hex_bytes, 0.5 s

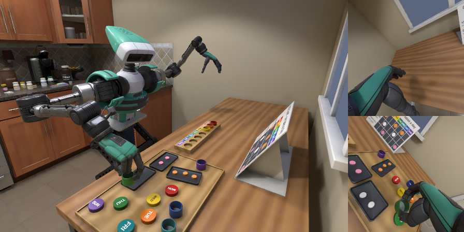R -142 365 487, -1 100 -1, 97 0 -23, 33, tips 15 23 124, 24 70 125, 6 72 125, -9 40 58, -21 40 52. L 258 155 1334, 1 100 0, -100 1 1, 96, tips 15 12 123, 21 -106 124, 4 -106 125, -13 -107 122, -28 -104 102. Base. Camera 464, 0 34 94, 100 0 0

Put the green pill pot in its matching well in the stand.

D99A157FD800800800CFA7FE80F7F38027ED7FC7FF7EA7F17F58147EE7FA8117F1800800800800800800000800800800800800800800800800800800800800800800800800800
